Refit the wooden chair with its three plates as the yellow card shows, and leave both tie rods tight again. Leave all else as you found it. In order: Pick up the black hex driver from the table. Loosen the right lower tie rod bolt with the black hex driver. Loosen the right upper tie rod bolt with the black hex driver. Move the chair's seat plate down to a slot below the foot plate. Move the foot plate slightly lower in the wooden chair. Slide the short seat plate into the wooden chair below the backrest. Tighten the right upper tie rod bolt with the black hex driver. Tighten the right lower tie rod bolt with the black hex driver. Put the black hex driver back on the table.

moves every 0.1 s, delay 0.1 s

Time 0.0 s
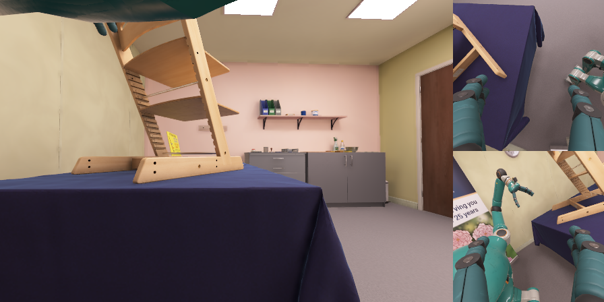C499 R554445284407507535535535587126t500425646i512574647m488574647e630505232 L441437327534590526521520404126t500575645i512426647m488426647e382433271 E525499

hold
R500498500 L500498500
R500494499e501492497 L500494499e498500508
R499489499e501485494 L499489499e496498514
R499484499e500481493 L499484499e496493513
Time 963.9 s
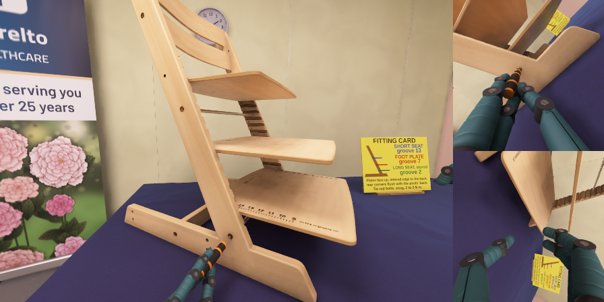C509 R596531323474550583484413547046t500468645i512531647m488531646e639464216 L494573329548493588559576474000t500488647i512460657m488483657e412550232 E500509

L494495488498501502500t500459458i500567481m500503500
L494490483498501502500i500566482
L498482480497501501500t500460459i500567481
L502475480t500460460i500566482e489501482
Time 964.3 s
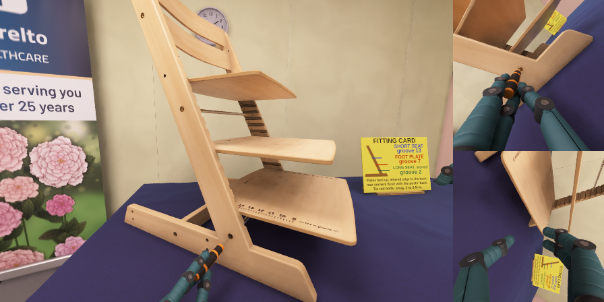C509 R596531323474550583484413547046t500468645i512531647m488531646e639464216 L492571324549497587557577471000t500488647i512460657m488484657e408550226 E500509

L508469482499500501500t500461461i500567481m500503500e490497494
L513465485t500461462i500566482m500504499e492495505
L515465487t500462462i500567481m500506499
L514470489t500462463i500566482m500504499
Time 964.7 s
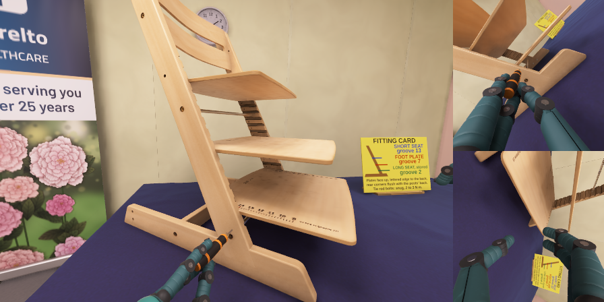C509 R596531323474550583484413547046t500468645i512531647m488531646e639464216 L494557316549500587556577469000t500489648i512460657m488484657e404550223 E500509

L511476492t500462464i500566481m500504499
L508485494t500463465i500565482
L504492497i500565481
Lt500463466m500504499
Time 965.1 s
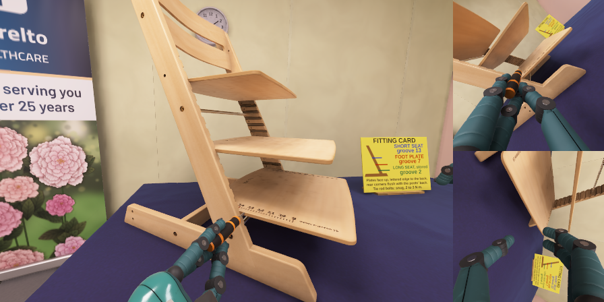C509 R596531323474550583484413547046t500468645i512531647m488531646e639463216 L499547312549500587556577468000t500490648i512462657m488486657e403548227 E500509

L500499500m500499500
Lm500504499
Lm500499500
Lm500504499
Lm500499500 B499498502
Lt500463467m500504499 B497496503
Lm500499500 B496494505
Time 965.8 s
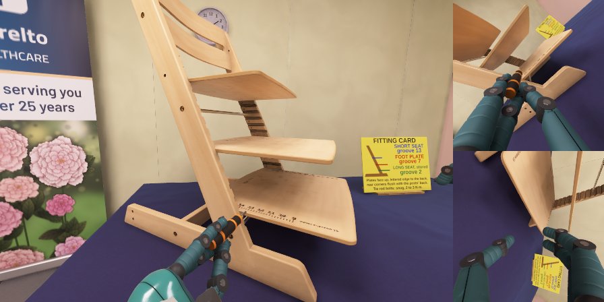C509 R596531323474550583484413547046t500468645i512531647m488531646e639463216 L500546312549500587556577469000t500491648i512463658m488487656e404548227 E500509

Lm500504499 B495492506
Lm500499500 B494490508
Lm500504499 B493488509
Lm500499500 B492486510
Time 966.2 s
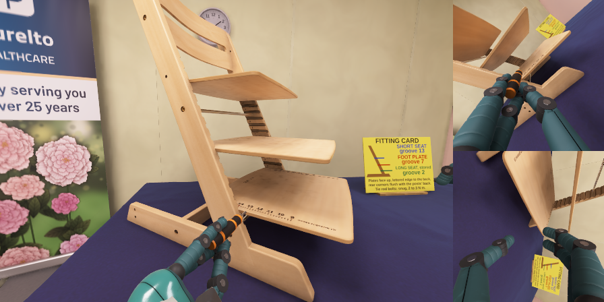C509 R596531323474550583484413547046t500468645i512531647m488531646e639463216 L500546312549500587556577469000t500491648i512463658m488487656e404548227 E500509

Lm500504499 B491484512
Lm500499500 B490482514
Lm500504499 B488480515
Lm500499500 B487479516
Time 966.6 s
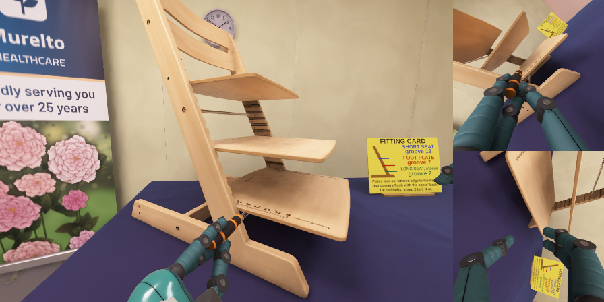C509 R596531323474550583484413547046t500468645i512531647m488531646e639463216 L500546312549500587556577469000t500491648i512463658m488487656e404548227 E500509

Lm500504499 B487477517
Lm500498500 B486476519
Lm500504499 B485474520
Lm500498500 B484472521
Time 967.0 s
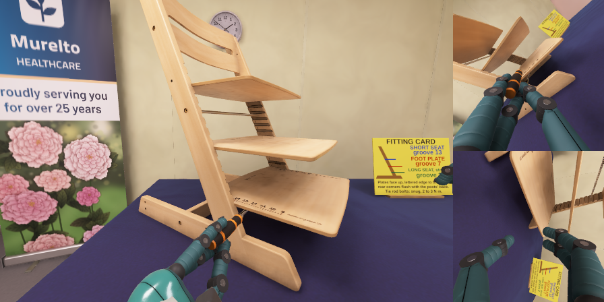C509 R596531323474550583484413547046t500468645i512531647m488531646e639463216 L500546312549500587556577469000t500491648i512463658m488487656e404548227 E500509

Lm500504499 B483471522
Lm500498500 B482470523
Lm500504499 B481468524
Lm500498500 B481467525
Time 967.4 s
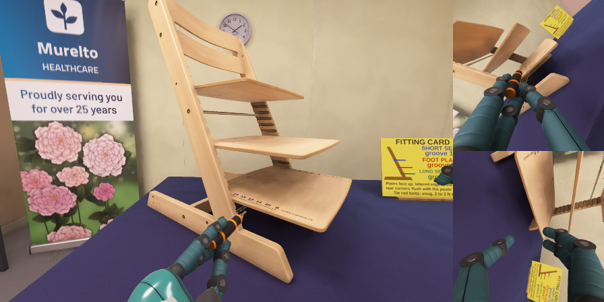C509 R596531323474550583484413547046t500468645i512531647m488531646e639463216 L500546312549500587556577469000t500491648i512463658m488487656e404548227 E500509

Lm500504499 B480466526
Lm500498500 B480465527
Lm500504499 B479463528
Lm500498500 B479462529
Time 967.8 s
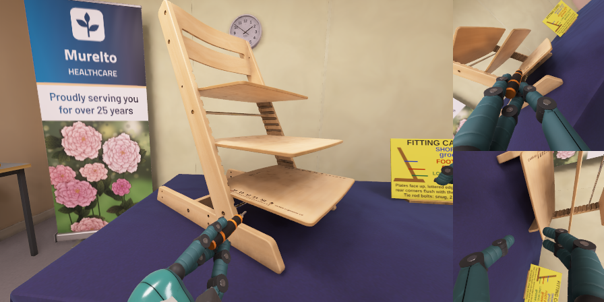C509 R596531323474550583484413547046t500468645i512531647m488531646e639463216 L500546312549500587556577469000t500491648i512463658m488487656e404548227 E500509

Lm500504499 B478462529
Lm500498500 B478462529
Lm500504499 B478461530
Lm500498500 B477460531
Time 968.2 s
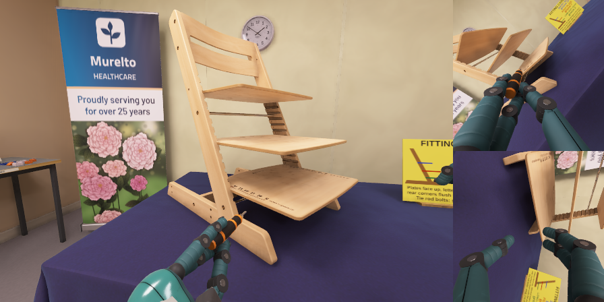C509 R596531323474550583484413547046t500468645i512531647m488531646e639463216 L500546312549500587556577469000t500491648i512463658m488487656e404548227 E500509

Lm500504499 B477459531
Lm500498500 B477459531
Lm500504499 B477459531
Lm500498500 B476459531
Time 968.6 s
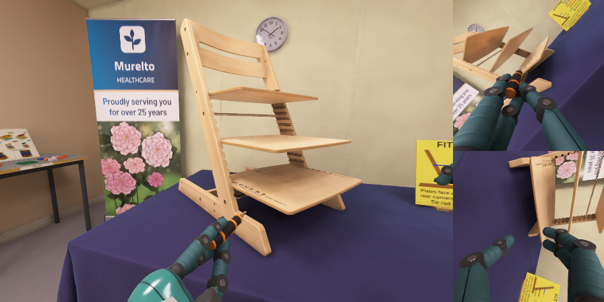C509 R596531323474550583484413547046t500468645i512531647m488531646e639464216 L499546312549500587556577469000t500491648i512463658m488488656e403548227 E500509

Lm500504499 B476459531
Lm500498500 B477459531
Lm500504499 B477460531
Lm500498500 B477460531
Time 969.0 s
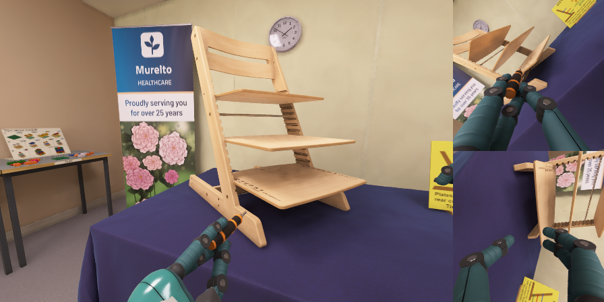C509 R596531323474550583484413547046t500468645i512531647m488531646e639464216 L500546312549500587556577469000t500491648i512463658m488488656e404548228 E500509

Lm500504499 B477460530
Lm500498500 B477460530
Lm500504499 B477461530
Lm500498500 B478462529
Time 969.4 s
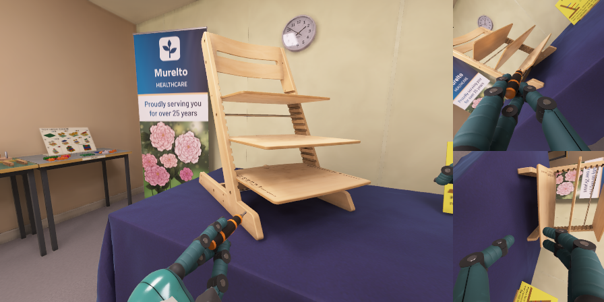C509 R596531323474550583484413547046t500468645i512531647m488531646e639463216 L500546312549500587556577469000t500491648i512463658m488488656e404548227 E500509

Lm500504499 B479462528
Lm500498500 B479463528
Lm500504499 B480464527
Lm500498500 B480466526
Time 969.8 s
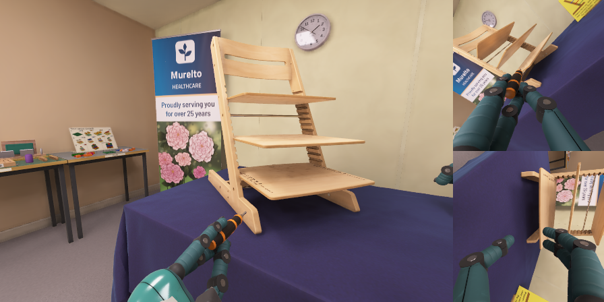C509 R596531323474550583484413547046t500468645i512531647m488531646e639463216 L499546312549500587556577469000t500491648i512463658m488488656e403548227 E500509

Lm500504499 B481467525
Lm500498500 B481468525
Lm500504499 B482469524
Lm500498500 B483470523
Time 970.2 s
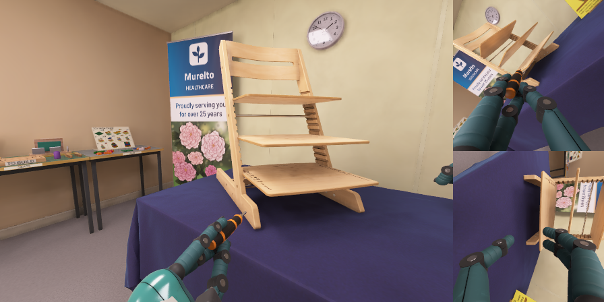C509 R596531323474550583484413547046t500468645i512531647m488531646e639463216 L500546312549500587556577469000t500491648i512463658m488488656e404548227 E500509

Lm500504499 B484472522
Lm500498500 B484473520
Lm500504499 B485475519
Lm500498500 B486477518
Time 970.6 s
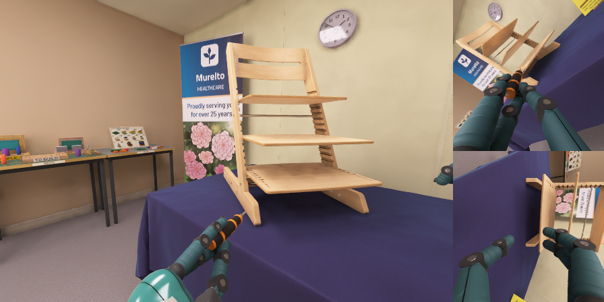C509 R596531323474550583484413547046t500468645i512531647m488531646e639463216 L499546312549500587556577469000t500491648i512463658m488488656e403548227 E500509

Lm500504499 B487478517
Lm500498500 B488480515
Lm500504499 B489482514
Lm500498500 B491484512
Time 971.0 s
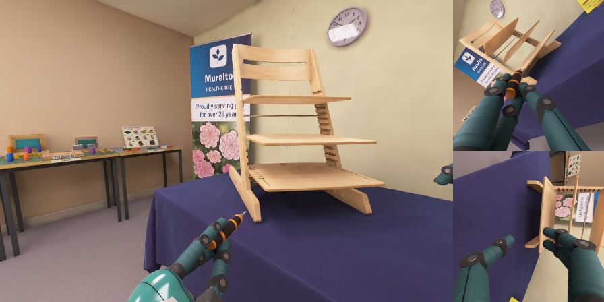C509 R596531323474550583484413547046t500468645i512531647m488531646e639463216 L499546312549500587556577469000t500491648i512463658m488488656e403548227 E500509

Lm500504499 B492485511
Lm500498500 B492487510
Lm500504499 B493489508
Lm500498500 B495491507
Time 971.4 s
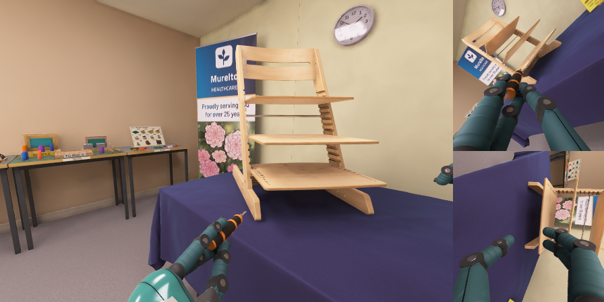C509 R596531323474550583484413547046t500468645i512531647m488531646e639463216 L499546312549500587556577469000t500491648i512463658m488488656e403548227 E500509

Lm500504499 B496494505
Lm500498500 B497496504
Lm500504499
Lm500498500 B500499501
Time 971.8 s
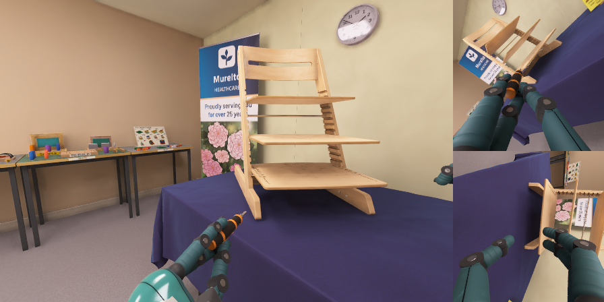C509 R596531323474550583484413547046t500468645i512531647m488531646e639463216 L499546312549500587556577469000t500491648i512463658m488488656e403548227 E500509

Lm500504499
Lm500498500
Lm500504499
Lm500498500
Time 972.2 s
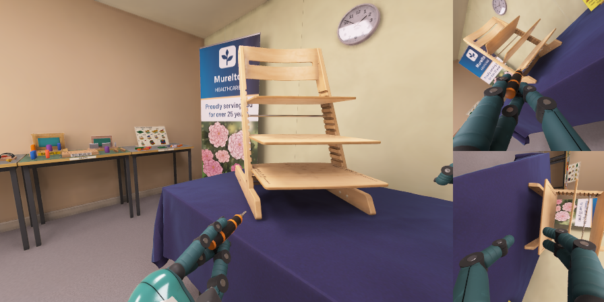C509 R596531323474550583484413547046t500468645i512531647m488531646e639463216 L500546312549500587556577469000t500491648i512463658m488488656e404548227 E500509

Lm500504499
Lm500498500
Lm500504499
Lm500498500
Lm500504499
R500503500 L500503500m500498500
R500513500498500500500e501508504 L500513499498500500500m500504499e496504506
R500524500e500513507 L500523498m500498500e494512512
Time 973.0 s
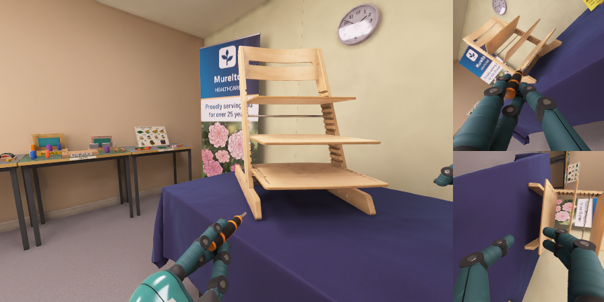C509 R596532323474550583484413547046t500468645i512531647m488531646e639464216 L500547312549500587556577468000t500491648i512463658m488488656e404548227 E500509

R497526503e499515511 L500526498499500500500m500504499e494521512
R493519507501499500500e498516511 L500517501m500498500e495523512
R493521500500498501500e501524502 L500509502502500500500m500504499e496521513
R500505497501500500500e504525486 L500501502503500500500m500498500e497513511
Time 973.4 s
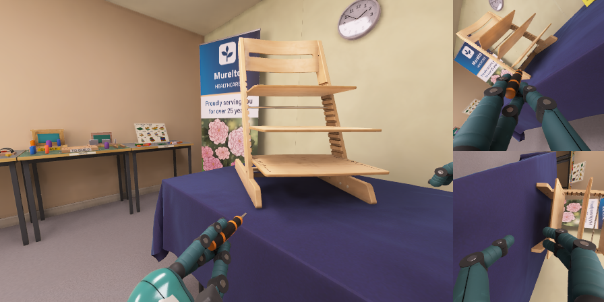C509 R595532324473552581484415550046t500468645i512531647m488531646e639458221 L500546312549502587556576467000t500491648i512463658m488488656e401543232 E500509

R504485499504501500500 L501495502m500504499
R504481500 Lm500498500
Lm500504499
Lm500498500
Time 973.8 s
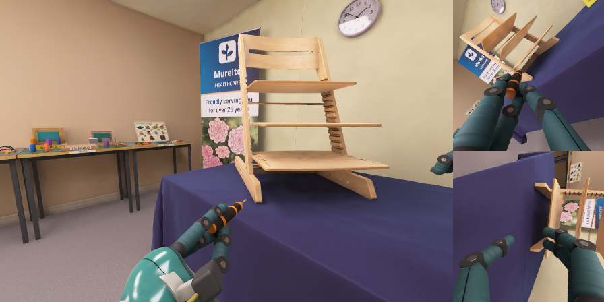C509 R596526324474550583484413548046t500468645i512531647m488531646e640461217 L500541313549499587556577469000t500491648i512463658m488488656e400543236 E500509

Lm500504499
Lm500498500
Lm500504499
Lm500498500 E489504
Lm500504499 E463514
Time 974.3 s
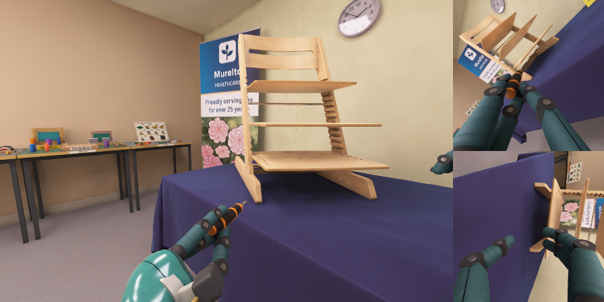C509 R596526324474550583485413547046t500468645i512531647m488531646e640461217 L499542313549500587556577469000t500491648i512463658m488488656e400543236 E500509

Lm500498500 E429527
Lm500504499 E398539
Lm500498500 E379546
Lm500504499 E376547
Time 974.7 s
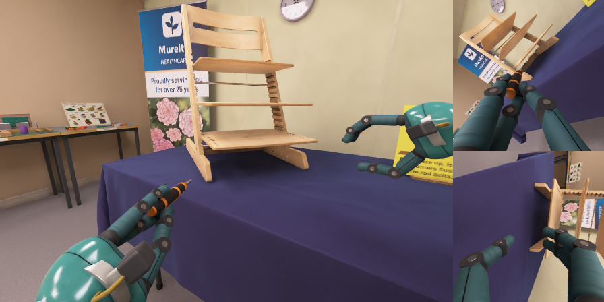C516 R561524349450550571471413540046t500468645i512531647m488531646e636459260 L473539308520500598563577487000t500491648i512463658m488488656e402540204 E482515

Lm500498500 E391541
Lm500504499 E421529
Lm500498500
Lm500504499
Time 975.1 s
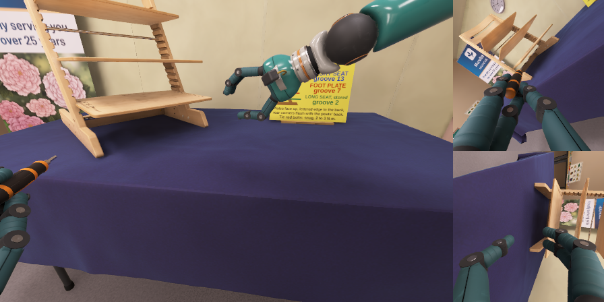C525 R502520364424550542456413524046t500468645i512531647m488531646e608455316 L440535289476500597562577516000t500491648i512463658m488488656e421536165 E456525

Lm500498500
Lm500504499
Lm500498500
Lm500504499
Lm500498500
R498499498500499500500t500498500i500502500m500502500 L500499500m500504499
R495497495500498500500 L500498502m500498501
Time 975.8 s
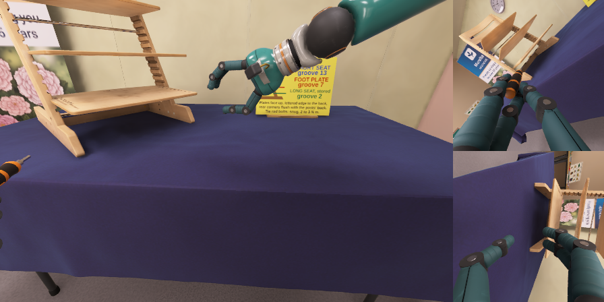C526 R497519364423550539455413522046t500468645i512531647m488531646e604454320 L438535287472500596562577518000t500491648i512463658m488488656e424536162 E454526

R489493491500496500500 L500496505500501500500m500504499
R481487485500494500500 L499494508501502499500m500498500
R474482480500493500500 L499492511501503499500m500503500
R470480476499491500500 L499491513501503499500m500498500
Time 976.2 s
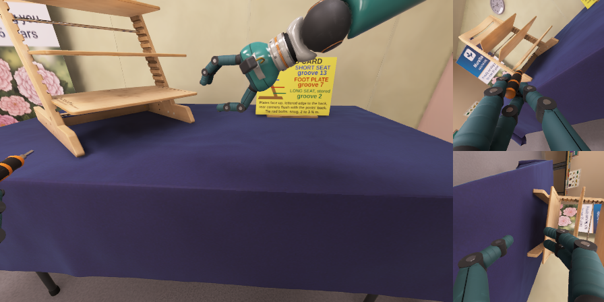C526 R492516360420550534454413519049t500466645i512533647m488533646e602451322 L438533289473499596562576518000t500491648i512463658m488488656e423535164 E454526

R466477474499490500500 L499489515501503499500m500503500
R466477474499489500500 L499489515501503499500m500498500
R466477473499489501500e470472505 L499489515501503499500m500497501
R466477473499490501500e470474503 L499489515501503499500m500498501
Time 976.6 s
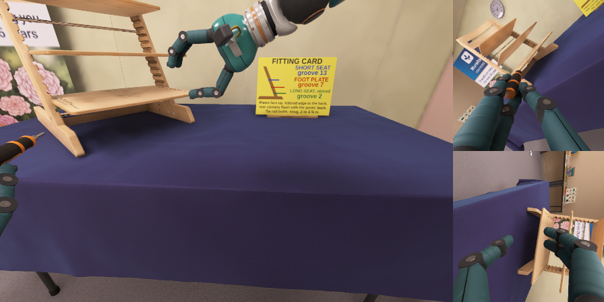C526 R478506348416550522452414513049t500466645i512533647m488533646e591441325 L437529295478498598564575516000t500491648i512463658m488488656e419533170 E454526

R466477473499490500500e470478502 L499488515502503499500
R466480475499490500500 L498488516501504498500m500502500
R467484479500491501500 L497484519501505498500
R469493484499493500500 L497484522501506499500
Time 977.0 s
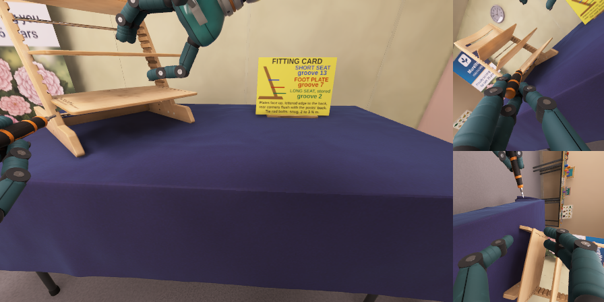C526 R463497337414550508451413507049t500466645i512533647m488533646e578431326 L437523302483497598567573514000t500491648i512463658m488486657e416531176 E454526

R471500490499496500500 L496481526500507499500m500501500
R472507495 L495478528500508498500m500499500
R474512499500499501500 L496480527500508498500
R476514500 L497484521500507499500m500501500
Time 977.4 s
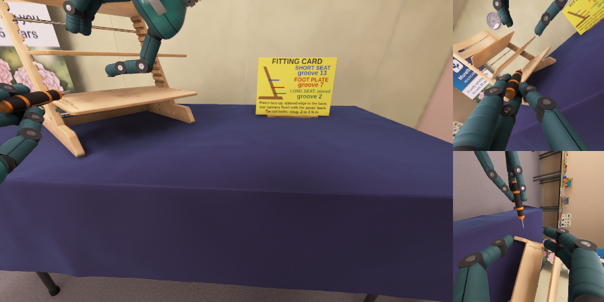C526 R450496332413550502450413504049t500466645i512533647m488533646e565431329 L436515313493496600569572507000t500491648i512463658m488486657e409523186 E454526

R478513500 L498489514500505499500m500503500
R479512500 L499494507
R480511500 Lm500501500
R483510500 L500499501m500499500
